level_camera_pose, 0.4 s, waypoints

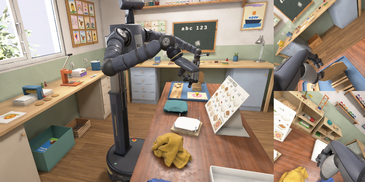R 231 255 756, 0 100 -1, 90 0 -44, 0, tips 21 44 80, 17 48 125, 6 43 74, -10 40 66, -22 39 60. L 642 436 1847, 0 100 0, -26 0 -96, 14, tips 15 -32 124, 24 -61 125, 6 -61 125, -10 -40 66, -21 -40 59. Base. Camera 629, -2 34 94, 100 5 0
R558564439500600499590500456000t500500500i500500500m500500500r500500500l500500500 L660609712500600500474500404014t500500500i500500500m500500500r500500500l500500500 B500500500

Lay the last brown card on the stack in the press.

Rr500499501 L660618712500600500474500403014
